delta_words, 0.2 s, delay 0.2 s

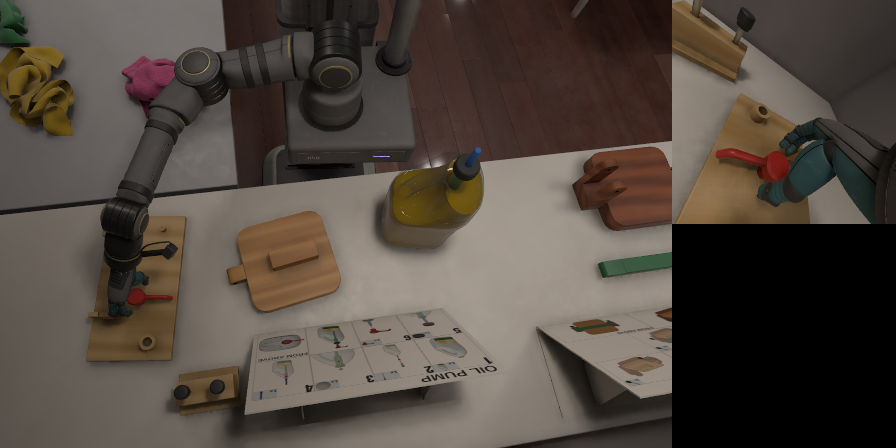R -355 963 194, 1 100 1, -41 1 -91, 53, tips 12 6 104, 18 72 106, 4 72 105. Base. Camera 1020, 6 93 35, 100 -6 0

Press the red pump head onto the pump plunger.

R down 4 tipaway 0 close 9t500506500i500496500m500495500 B500500500
